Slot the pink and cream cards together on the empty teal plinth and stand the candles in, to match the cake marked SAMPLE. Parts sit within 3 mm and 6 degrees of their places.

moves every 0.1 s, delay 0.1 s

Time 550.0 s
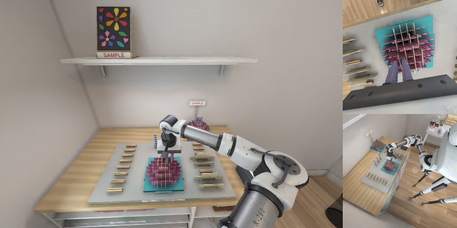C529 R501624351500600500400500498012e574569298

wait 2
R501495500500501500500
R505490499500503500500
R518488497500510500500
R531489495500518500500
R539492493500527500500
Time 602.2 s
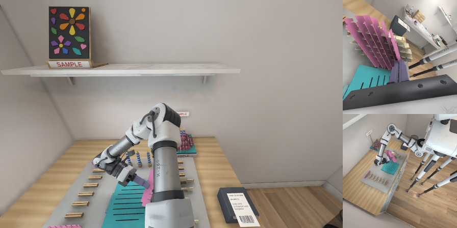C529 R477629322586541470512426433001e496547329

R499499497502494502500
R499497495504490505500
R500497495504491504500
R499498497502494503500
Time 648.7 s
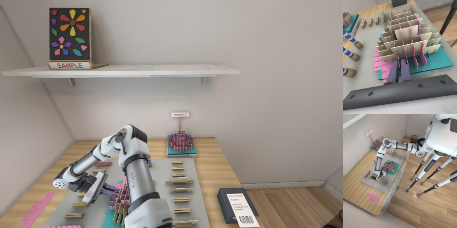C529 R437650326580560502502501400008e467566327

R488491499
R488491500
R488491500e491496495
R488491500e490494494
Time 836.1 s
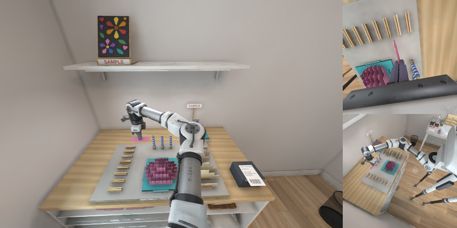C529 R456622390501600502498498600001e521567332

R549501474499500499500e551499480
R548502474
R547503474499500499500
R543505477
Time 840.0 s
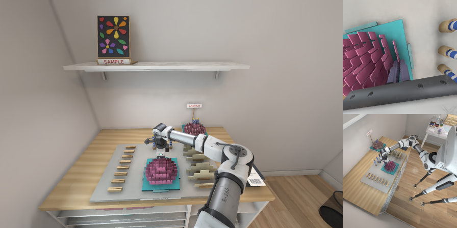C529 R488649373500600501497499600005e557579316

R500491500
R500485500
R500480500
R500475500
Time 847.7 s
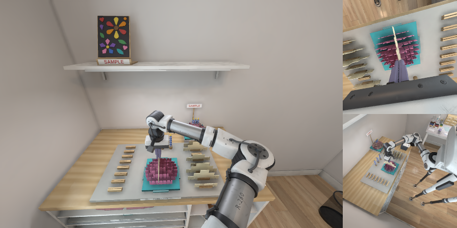C529 R486622356500600500400500497000e564570310

R500508500
R500503500
hold
hold
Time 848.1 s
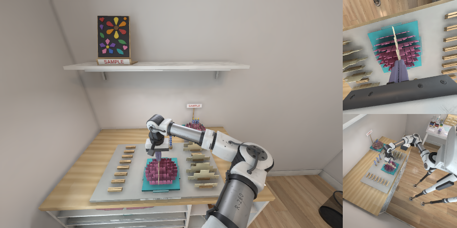C529 R486625356500600501400500497000e564572310

R500501500
R500504500
R500506500
R500506500
R500505501
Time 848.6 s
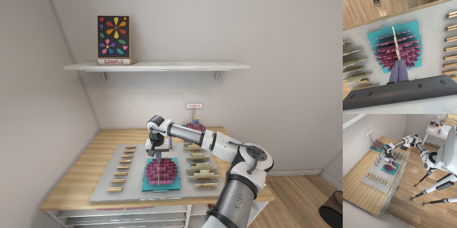C529 R486627356500600501400500497000e564573310

R500505501
R500504500
R500502500
hold
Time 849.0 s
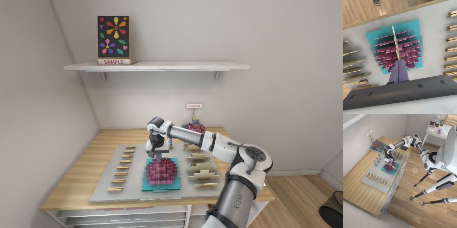C529 R486629356500600501400500497000e564574310

hold
hold
R500503500
R500506500
R500507500
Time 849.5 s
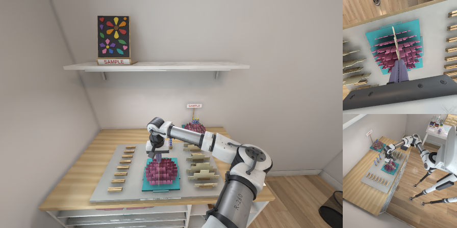C529 R486630356500600501400500497000e564574310

R500506500
R500504500
hold
hold
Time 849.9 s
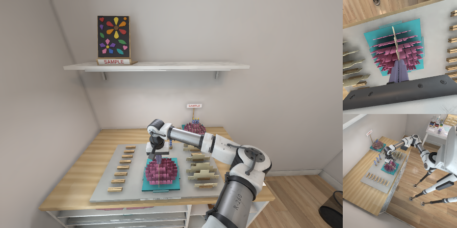C529 R486632356500600501400501497000e564575310

R500500500
hold
hold
R500500500500500500512
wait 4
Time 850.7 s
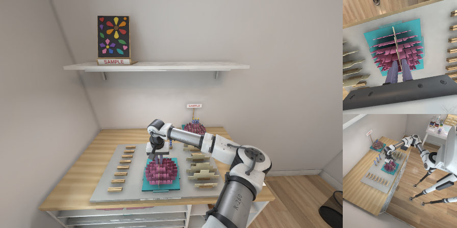C529 R486632356500600501400500497012e564575310

hold
R501495500500501500500
R504490500500502500500
R515487500500508500500
R528488501500515500500
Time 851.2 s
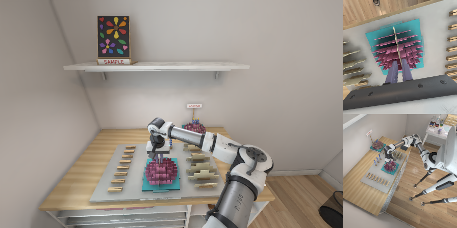C529 R487629356500600501400500500012e564574310

R539491501500524500500
R545494501500531500500
R545497500500534500500
R542498501500535500500
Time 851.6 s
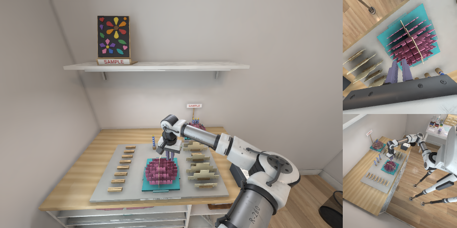C529 R504626356500600501407500536012e572572301

R539499501500535500500
R538500501500535499500
R539501500500535499500
R540501501500535500500e512503478
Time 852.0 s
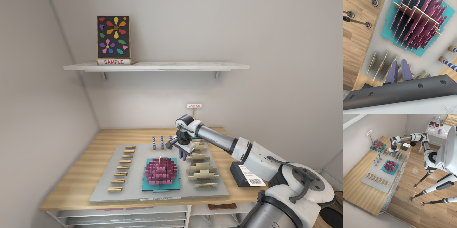C529 R520626356501600501436500577012e579571290

R542503501500535500500e512504477
R544505501500534500500
R543509501500529500500
R538513501500522500500
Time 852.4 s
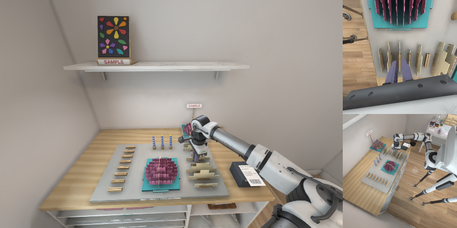C529 R538627356501600500480500598012e584571280

R525514501500513500500
R512512500500506500500
R503507500
R501503500
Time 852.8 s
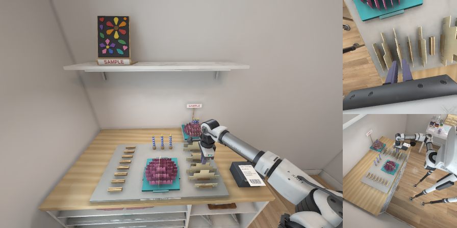C529 R547633356500600500497500600012e586574275

hold
hold
R501504500
R502507500500501500500
R502510501
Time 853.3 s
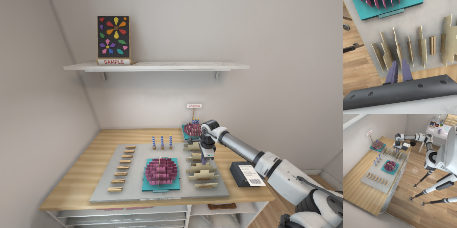C529 R548633357500600500497500600012e586574275

R500509501
R499506500
hold
hold
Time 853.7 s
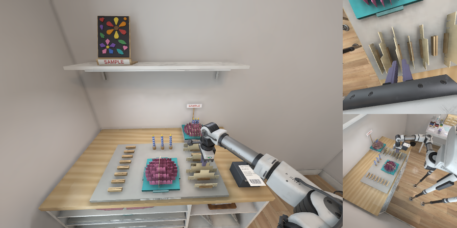C529 R548637357500600500498500600012e587576275

hold
R500500500500500500488
hold
hold
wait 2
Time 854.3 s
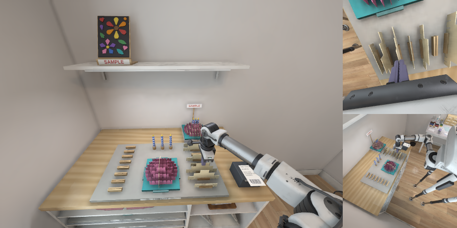C529 R548637357500600500498500600001e587576275

hold
R500497500
R500492500
R500481500500499500500
R498469500
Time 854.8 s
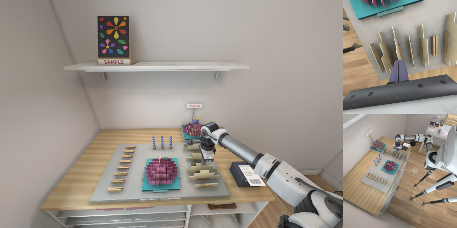C529 R548635357500600500498500600000e587575275

R492459500500496500500
R483455499500491500500
R473458499500484500500
R464467499500475500500
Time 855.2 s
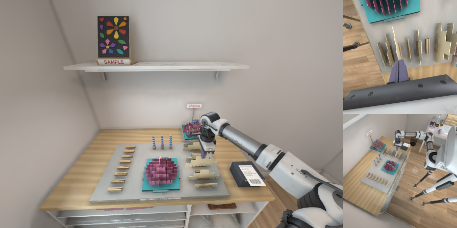C529 R545620357500600500492500600000e585568276

R460477499499469500500
R460486499500466500500
R461493500500465500500
R463497499500464500500
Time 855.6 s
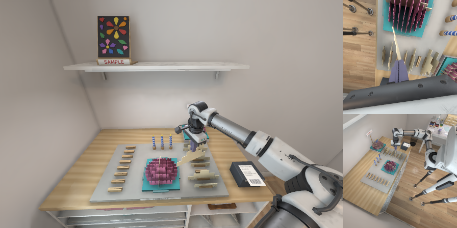C529 R529609356501600500452500588000e581563284

R464499499500464500500
R464500499500465500500
R462501499500465500500
R460502499500465500500
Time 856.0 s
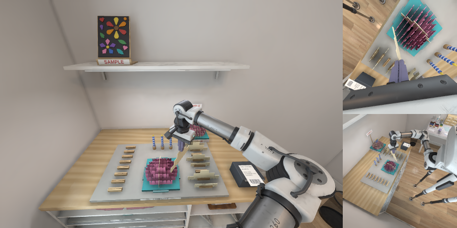C529 R513608356501600501415500553000e576564293

R459503499500467500500
R459505499500471501500
R467507499500479501500
R480509500500489500500
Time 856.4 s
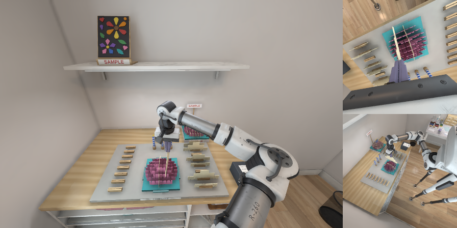C529 R497610356500600501400500508000e569566304

R492507500500496500500
R498504500
R500501500
hold
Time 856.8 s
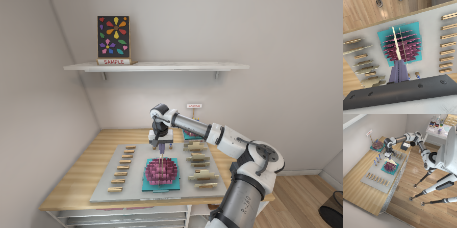C529 R491612356500600501400500498000e566568307

hold
R500506500
R500511501
R500514501
R500514500
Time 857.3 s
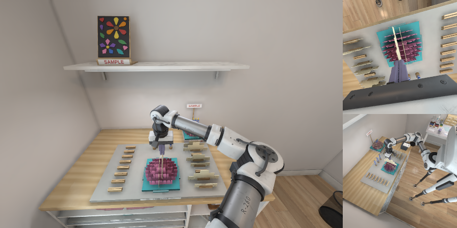C529 R491615356500600501400500498000e566569307

R500518500
R500524500
R501528500
R500527500
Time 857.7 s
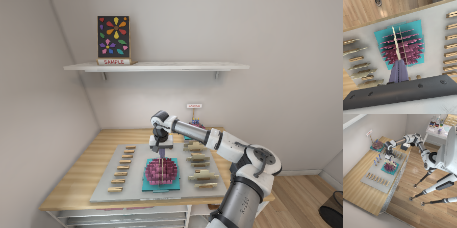C529 R491622356500600501400500498000e567573307

R500521500
R500515500
hold
R500502500
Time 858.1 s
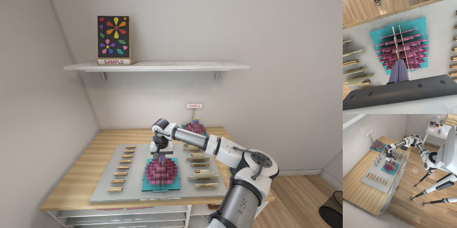C529 R491632356500600501400500498000e567577307

hold
hold
R500500500499500500512
hold
hold
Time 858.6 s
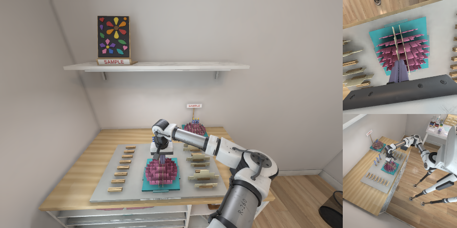C529 R491632356500600500400500498000e567577307

hold
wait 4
R501495501
R504489503500502500500
R514487511501508500500
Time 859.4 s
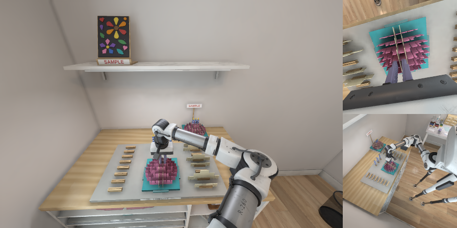C529 R491632356500600500400500498012e567577307

R525489520501515500500
R535492528500524500500
R540495531500530500500
R541497531500534499500e504499495
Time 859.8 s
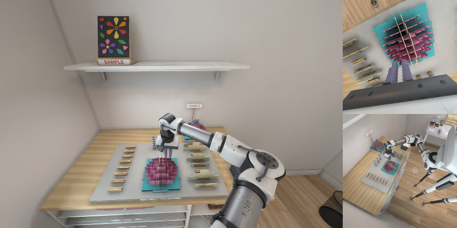C529 R501627364500600500402500518012e569574305

R539498530500536499500e501501499
R537499529500536500500
R536500529501536500500
R536501528501536499500
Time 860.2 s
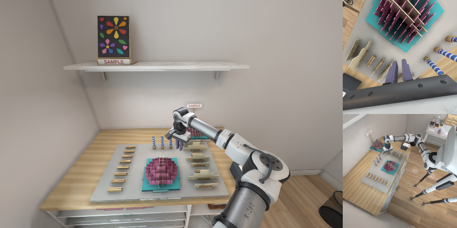C529 R517626376500600500423501564012e570574304

R537501529500536499500
R539503531500535500500
R540506532501533500500
R538510529501528499500
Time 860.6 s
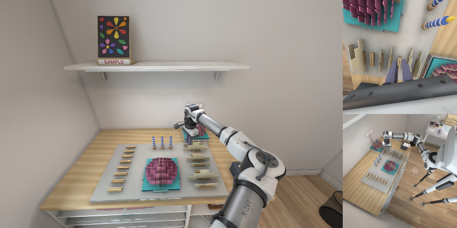C529 R533626388500600499465501594012e568574306

R533513525500521499500
R521514517500512500500
R510512509501505500500
R503507503
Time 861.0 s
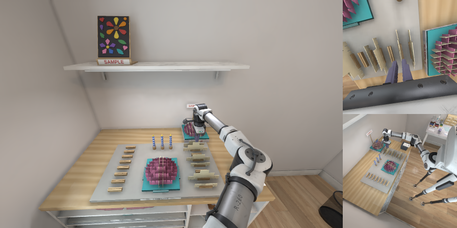C529 R546631398500600499497501600012e564576310

hold
hold
R498504500
R498508499
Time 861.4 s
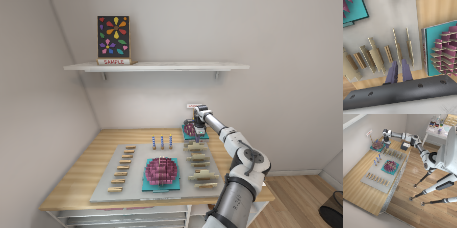C529 R547633399500600500498500600012e564577310

R498510499
R499509500
hold
R500502500
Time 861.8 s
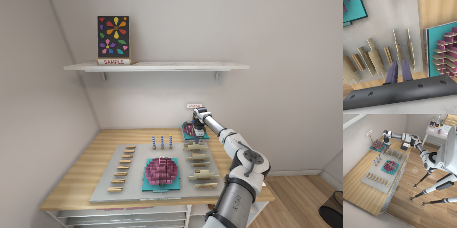C529 R546636399501600500497500600012e564579310

hold
hold
R500500500500500500488
hold
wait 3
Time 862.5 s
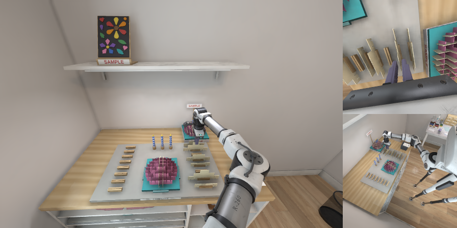C529 R546637399501600500497500600010e564579310

hold
R500497500
R500490500
R499478499
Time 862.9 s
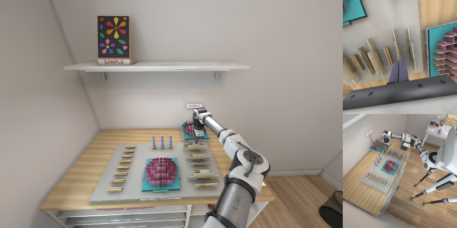C529 R546637398501600500497500600000e564579310

R496465497500499500500
R489457492499495500500
R479455486499490500500
R469460479500484500500
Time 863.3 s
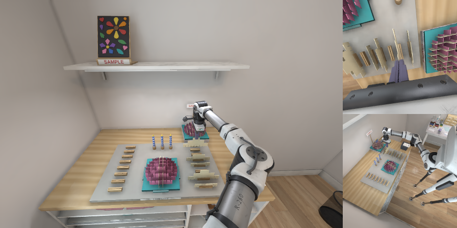C529 R544624397500600500495500600000e564572310

R461469474500477500500
R457479471500470500500
R454487469500465500500
R454493469500463500500
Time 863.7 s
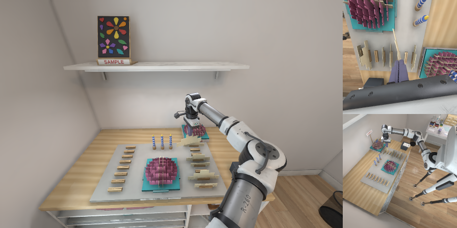C529 R529610387501600500464500593000e566565306

R455497470499462500500
R455499470499462500500
R455501470499462501500
R454502469499463501500
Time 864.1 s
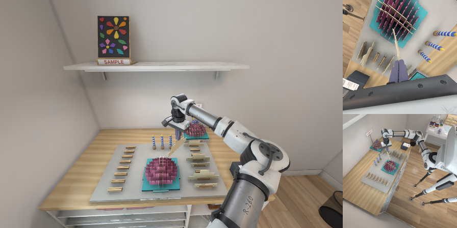C529 R510608375501600501421501561000e566565306

R453503469499464501500
R454503469499469500500
R457504471500475500500e487508514
R467507478500482500500e489509512
